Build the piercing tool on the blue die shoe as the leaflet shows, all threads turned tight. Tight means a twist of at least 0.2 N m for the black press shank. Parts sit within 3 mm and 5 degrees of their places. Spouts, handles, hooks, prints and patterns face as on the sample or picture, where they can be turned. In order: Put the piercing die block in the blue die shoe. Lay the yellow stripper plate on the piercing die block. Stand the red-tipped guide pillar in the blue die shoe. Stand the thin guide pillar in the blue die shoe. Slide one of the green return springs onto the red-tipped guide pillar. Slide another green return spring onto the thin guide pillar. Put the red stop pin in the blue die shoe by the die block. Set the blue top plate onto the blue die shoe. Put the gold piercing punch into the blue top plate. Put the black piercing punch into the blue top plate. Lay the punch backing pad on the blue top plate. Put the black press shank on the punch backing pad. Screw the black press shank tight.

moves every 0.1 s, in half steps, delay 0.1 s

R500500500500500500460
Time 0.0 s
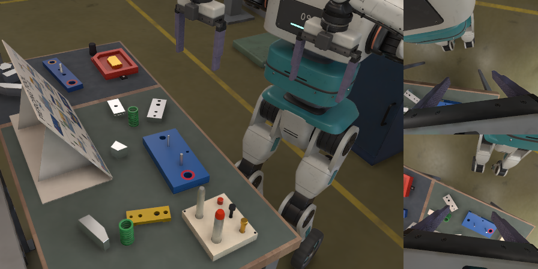C540 R505638494500600500574500432128e482583564 L584638463500600500574500433128e639583414

R495508503500504500460
R487518505500508500460
R479530507500524500460
R474536510500544500476
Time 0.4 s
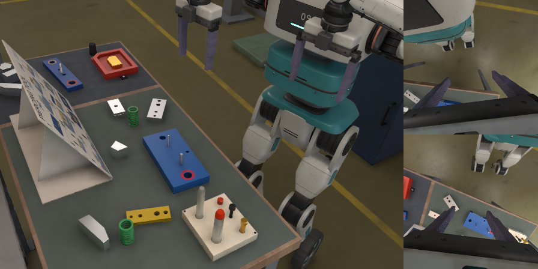C540 R503640494500600500570500429087e481584565 L584638463500600500574500433128e639583414

R472540511500560500500
R470540512500570500500
R472540511500574500500e498508522
R472540511500576500500
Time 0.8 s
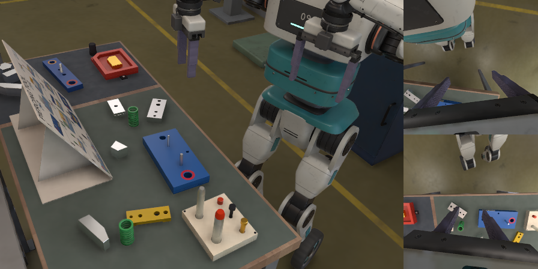C540 R496650497500600500523500403070e480588570 L584638463500600500574500433128e639583414

R472540511500576500500
R470540512500576500500
R470540512500574500500
R472540511498574501500e498512517
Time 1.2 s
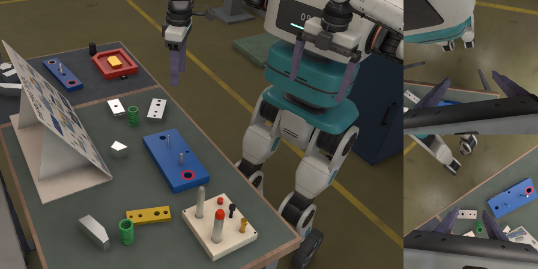C540 R491658500501600500473500404070e480591573 L584638463500600500574500433128e639583414

R472540511500576500500e499508514
R472540511500576500500e499510514
R474542510500576500500e499512510
R474540510501576502500
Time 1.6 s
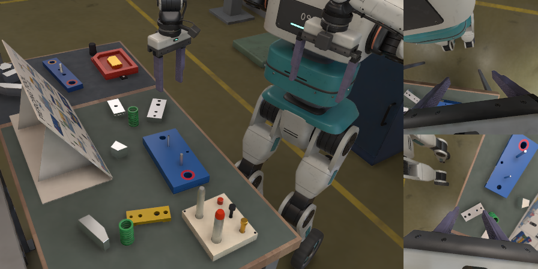C540 R485667502501600500425500434070e479593577 L584638463500600500574500433128e639583414

R474540510501576502500
R474542510498574501500
R475546509500570500500
R475550509500560500500
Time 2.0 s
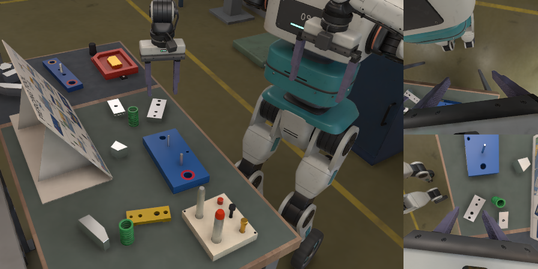C540 R479676504500600500401500484070e479597578 L584638463500600500574500433128e639583414

R479548507500540500500
R487540505498518501500
R494524501
R498510501
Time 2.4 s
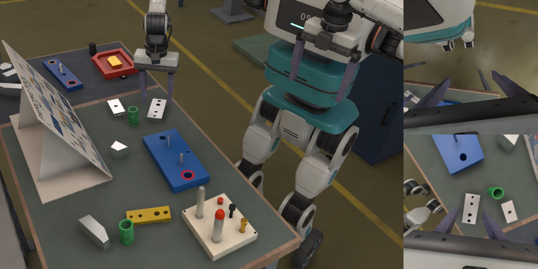C540 R475686506500600500400500509070e478601579 L584638463500600500574500433128e639583414

hold
hold
R501510502502500499500e500496496
R503522501e499498489
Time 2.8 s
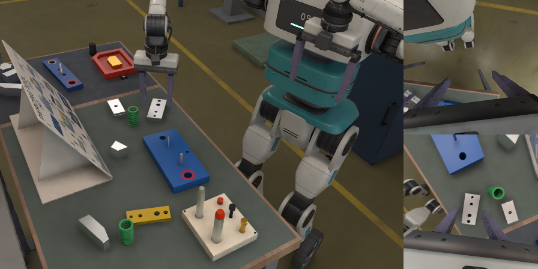C540 R475687506500600500400500509070e478601579 L584638463500600500574500433128e639583414

R502530499
R500536500
R500530500
R500518500
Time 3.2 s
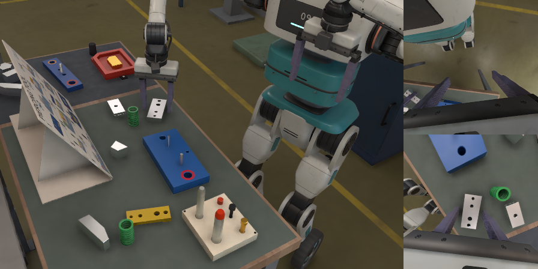C540 R475694506501600500400500509070e477603577 L584638463500600500574500433128e639583413

R500508500
hold
hold
R502500499500500500460
R502500499500500500460
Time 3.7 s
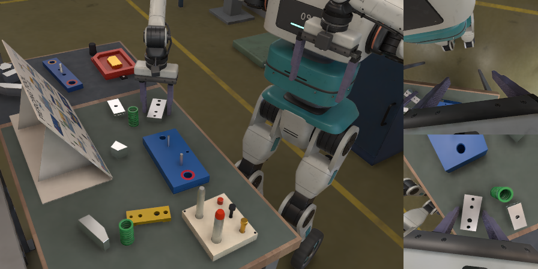C540 R475695506500600500400500509070e477603577 L584638463500600500574500433128e639583413

R500500500500500500460
R500500500500500500460
R500500500500500500490
R500500500500500500490
R500500500500500500490
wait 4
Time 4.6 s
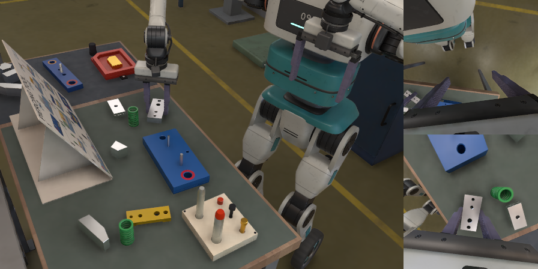C540 R475695506500600500400500509048e477603576 L584638463500600500574500433128e639583413

R500486500
R502470499500502500500
R502444487500514500500
R505428481500530500500
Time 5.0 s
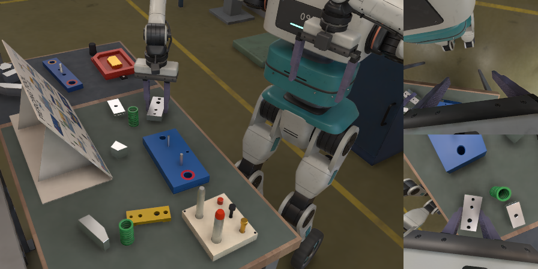C540 R476690505501600501401501514048e478602577 L583638463500600500574500433128e639583413

R508426473499550503500
R508440470501566502500e502474476
R511456466500572500500e503474469
R512464461498574501500e504476466
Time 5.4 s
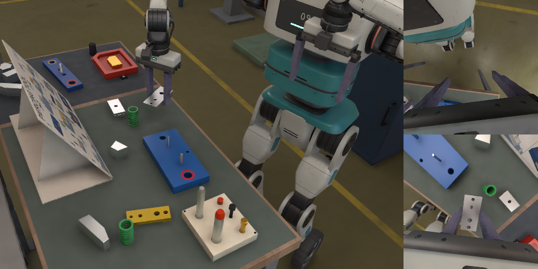C540 R477679500501600501413500550048e478598574 L584638463500600500574500433128e639583414

R514468455498574501500e504478459
R515472450500572500500e504482454
R518478446500572500500e506482446
R519482444498572501500e510480444
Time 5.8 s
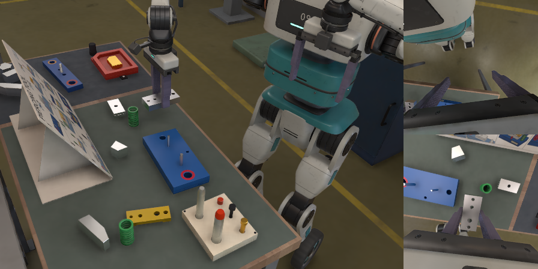C540 R481674488501600501459500591048e479592562 L583638463500600500574500433128e639583414

R518484439498574501500e512484440
R519486436498574501500e515486437
R521488435498572501500e517488436
R519488436500572500500e521488435
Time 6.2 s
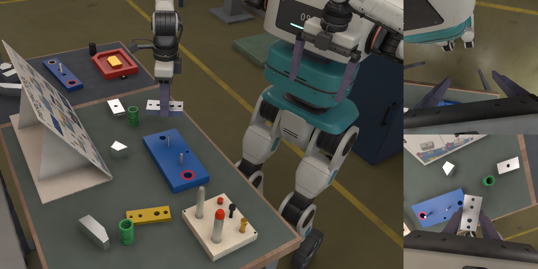C540 R485672474500600500513500599048e482589548 L583638463500600500574500433128e639583414

R519490436500574500500
R520490438498574501500
R519492441498574501500
R518494442498572501500
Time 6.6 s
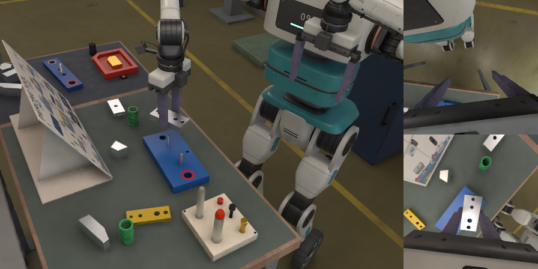C540 R489671461500600500564500577048e487588535 L583638463500600500574500433128e639583414

R518502442500564500500
R519508444500552500500
R513514458498530501500
R507514475498510501500
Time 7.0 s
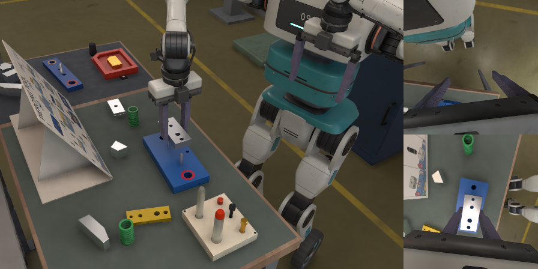C540 R492674449500600500588500547048e494591523 L584638463500600500574500433128e639583414

R502508492
hold
hold
hold
hold
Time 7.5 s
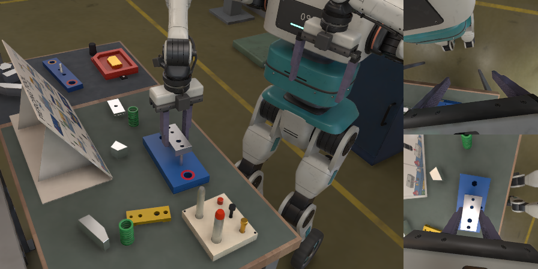C540 R493676448500600499588500547048e494592522 L583638463500600500574500433128e639583414

hold
R501492502500502500500
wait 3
R498498501
R499504503
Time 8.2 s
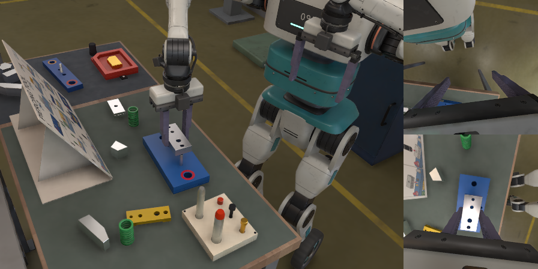C540 R493676448500600499589500546048e494592522 L583638463500600500574500433128e639583414

R501508502501498502500
R503508501
R502506499500500500500
R500508500
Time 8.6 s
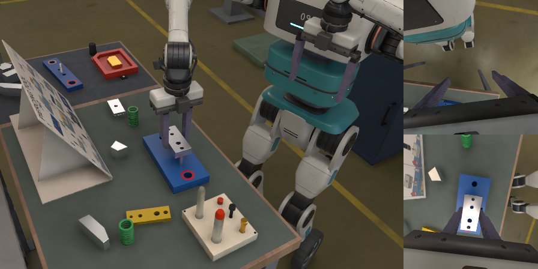C540 R493679448500600500588500547048e494594521 L584638463500600500574500433128e639583414

R500516500
R500522500
R501518502
R501512502
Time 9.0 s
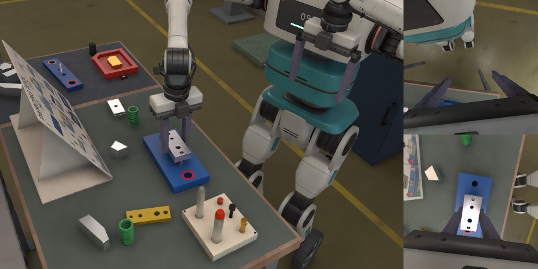C540 R492683448500600500589500546048e494595521 L584638463500600500574500433128e639583414

hold
hold
hold
hold
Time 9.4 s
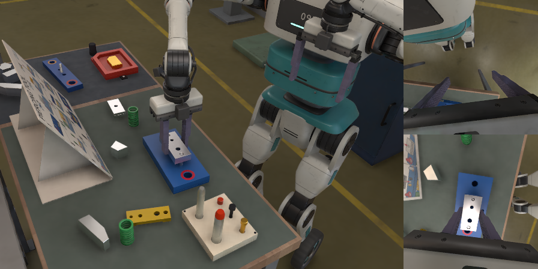C540 R492684448500600499589501546048e494596521 L584638463500600500574500433128e639583413

R500500500
R500498500500500500522
hold
hold
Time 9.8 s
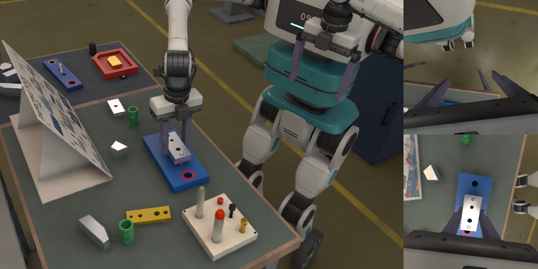C540 R492684448500600499589500546048e494596521 L584638463500600500574500433128e639583413

hold
hold
hold
hold
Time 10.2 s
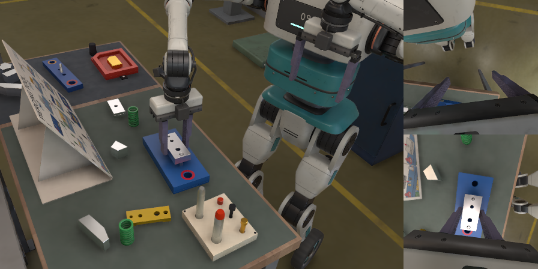C540 R492684448500600499589501546064e494596521 L584638463500600500574500433128e639583414

hold
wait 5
R500502500
hold
hold
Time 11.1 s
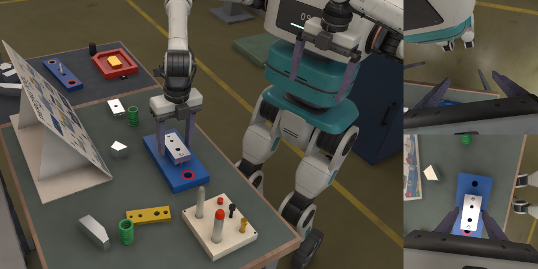C540 R492684448500600499589501546070e494596521 L584638463500600500574500433128e639583414

hold
R502484499
R503470494
R512466480
R518474467500500500460
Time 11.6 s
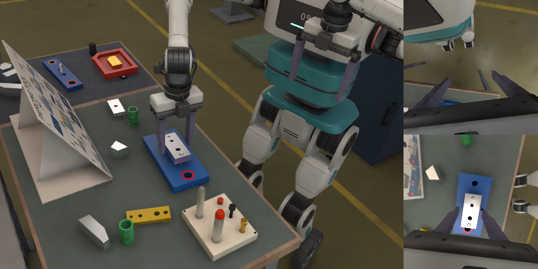C540 R493680447500600499589501546070e494594521 L584638463500600500574500433128e639583414

R519488464500500500460
R516502471502500499460
R511514482
R505520493500500500468
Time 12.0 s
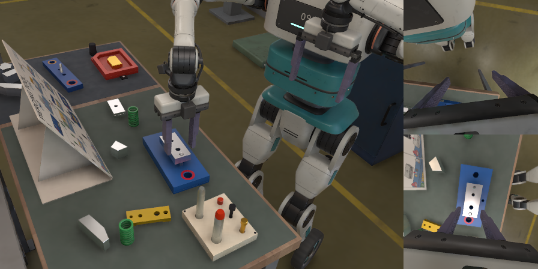C540 R496677441500600500589500546049e499595514 L584638463500600500574500433128e639583414

R499522498
R498524501
R498534501
R498540501
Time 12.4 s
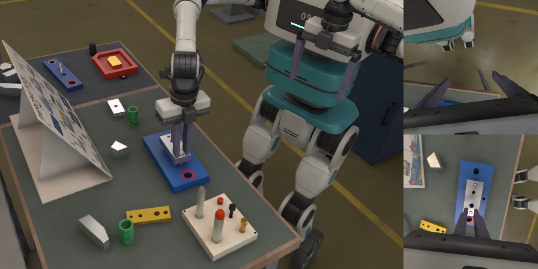C540 R497680439500600499589500546017e500597513 L584638463500600500574500433128e639583414

R499538503
R499534503
R499526503
hold
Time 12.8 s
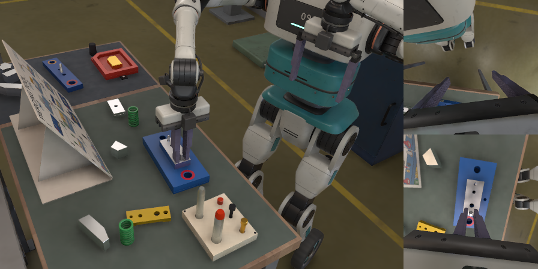C540 R497684439500600499589500546017e500600512 L584638463500600500574500433128e639583413

R499514503
R499504503
R499502503
hold
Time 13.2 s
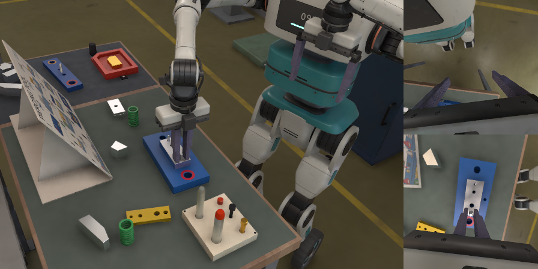C540 R497684439500600500589500546017e500599512 L584638463500600500574500433128e639583414

hold
R499502503
hold
R499498503
R500486500
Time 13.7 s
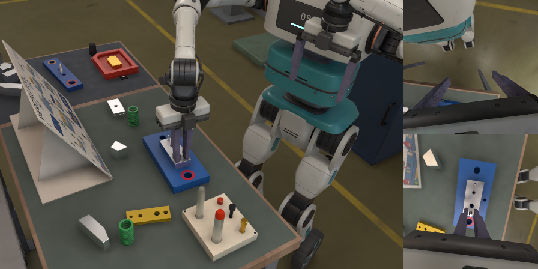C540 R497684440500600500589500546017e500599513 L584638463500600500574500433128e639583414

R499470498
R492452509
R478444526
R460454552
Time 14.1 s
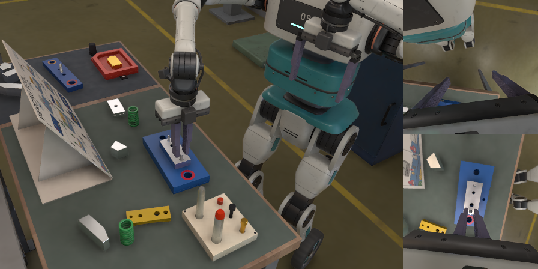C540 R496676441500600500589500546017e498594516 L584638463500600500574500433128e639583414

R444470573e457464570
R436484582
R437490584
R437494584
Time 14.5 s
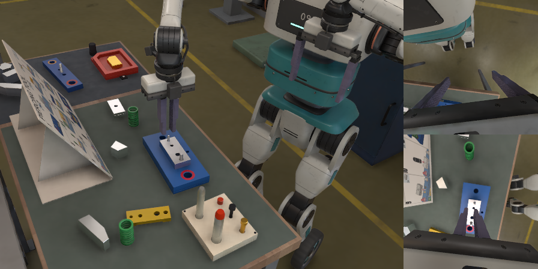C540 R484670457500600499589500546017e488588533 L584638463500600500574500433128e639583413

R436494582
R436494582
R437494584500500500540
R437494584500500500540
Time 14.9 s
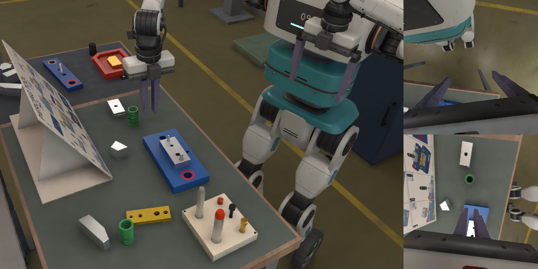C540 R472669473500600499589500546017e483587546 L584638463500600500574500433128e639583414

R437496584503500501540
R436496582503500501540
R438496581500500500540
R442494576500500500525
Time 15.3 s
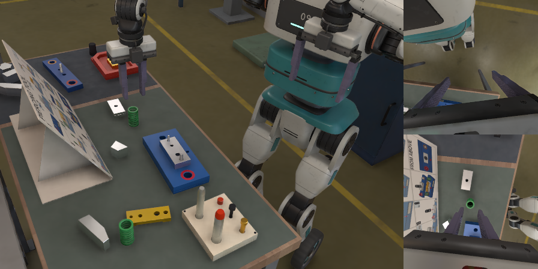C540 R458668491500600500589500547053e480589562 L584638463500600500574500433128e639583414

R449496565
R462498547e497516531
R476498530
R490498515
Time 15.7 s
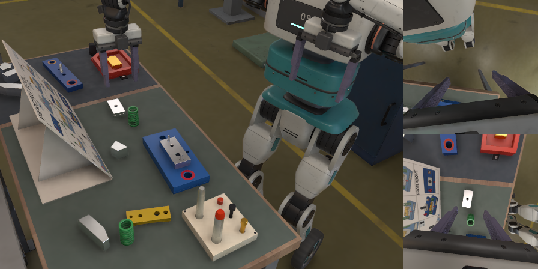C540 R446667506500600499588500547078e479592574 L584638463500600500574500433128e639583413

R497498504
R500500500
hold
B501500499
B508500490
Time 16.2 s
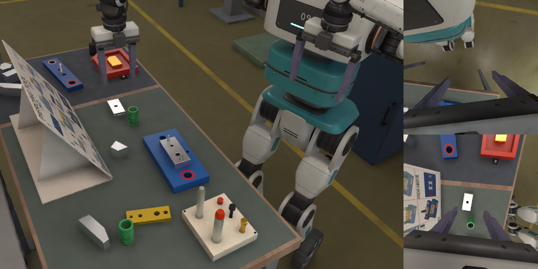C540 R446667507500600500589500547078e479592574 L584638463500600500574500433128e639583414

B522499474
B537499457
R493506499 L492502498 B548498445
R497504502 B554497439
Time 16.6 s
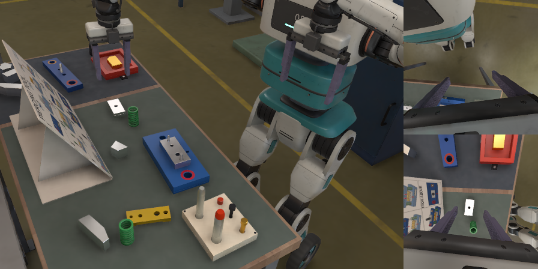C540 R438667513500600499592501540078e476592577 L573638459499600500569500427128e624583405

B553497439
B546498446
B534498459
B519499477
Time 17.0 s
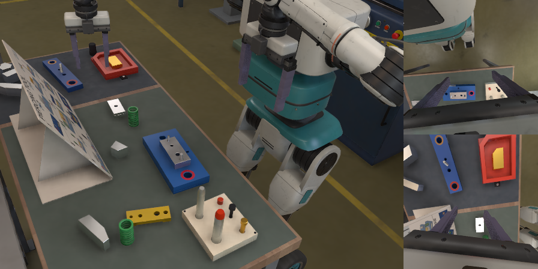C540 R418668530500600499598500521078e468593587 L539638450500600500553500415128e577583388

R503496498
L506498499
hold
L500500500
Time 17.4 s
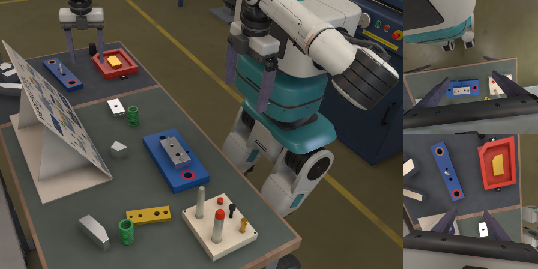C540 R417667532500600499598500519078e468592587 L536638450500600500551500414128e574583387

hold
hold
hold
L491508492500498500460
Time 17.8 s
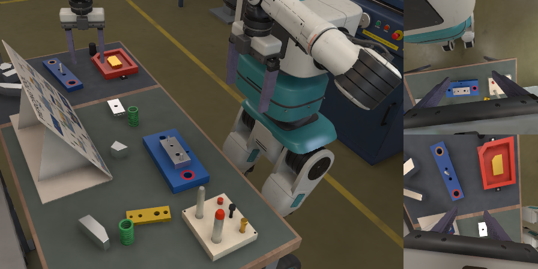C540 R417667532500600500598500519078e468592587 L536638450500600500551500414128e575583387

L479518480500490500460
L467530466500472500460
L459536456500452500460
L457538453500436500466
